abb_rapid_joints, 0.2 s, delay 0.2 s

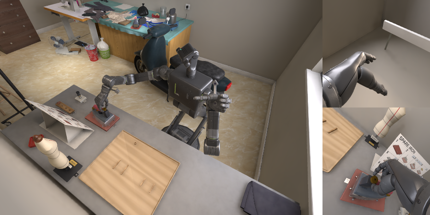R joints 55 53 -22 97 56 -88 13, 549 -380 175, 1 -3 -100, 99 10 1, 15, tips 11 26 124, 22 67 125, 6 44 70, -10 42 62, -21 40 56. L joints 70 31 0 131 -3 -64 91, 412 309 663, 84 -32 44, 0 -81 -59, 96, tips 15 12 123, 21 -106 124, 4 -106 125, -13 -107 122, -28 -104 102. Torso joints 246. Base. Camera 871 462 1088, -51 -44 -74, -67 74 3
T_ROB_R: MoveAbsJ [54.6,53.2,-21.8,97.0,55.9,-88.0,12.8], vmax, fine, tool0;
T_ROB_R: g_MoveTo 14.6;
T_ROB_R: Set_thumb [10.8,25.9,123.9];
T_ROB_R: Set_index [22.0,67.3,125.4];
T_ROB_R: Set_middle [6.4,43.8,69.6];
T_ROB_R: Set_ring [-9.7,41.9,61.8];
T_ROB_R: Set_little [-21.1,40.4,55.6];
T_ROB_L: MoveAbsJ [69.7,31.1,-0.4,131.4,-2.8,-64.0,90.5], vmax, fine, tool0;
T_ROB_L: g_MoveTo 96.0;
T_ROB_L: Set_thumb [15.0,12.0,123.1];
T_ROB_L: Set_index [21.1,-105.7,124.2];
T_ROB_L: Set_middle [4.0,-106.2,125.3];
T_ROB_L: Set_ring [-12.6,-106.9,121.5];
T_ROB_L: Set_little [-28.1,-104.4,102.2];
Set_torso [245.9];
Set_base [0.0,0.0,0.0];

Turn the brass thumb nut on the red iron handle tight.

T_ROB_R: MoveAbsJ [54.7,53.1,-21.9,97.0,55.9,-88.1,12.8], vmax, fine, tool0;
T_ROB_R: g_MoveTo 0.0;
T_ROB_R: Set_thumb [9.9,43.6,122.8];
T_ROB_R: Set_index [25.2,48.1,122.3];
T_ROB_R: Set_middle [6.3,43.7,69.6];
T_ROB_R: Set_ring [-9.8,41.8,61.1];
T_ROB_R: Set_little [-21.6,40.5,55.9];
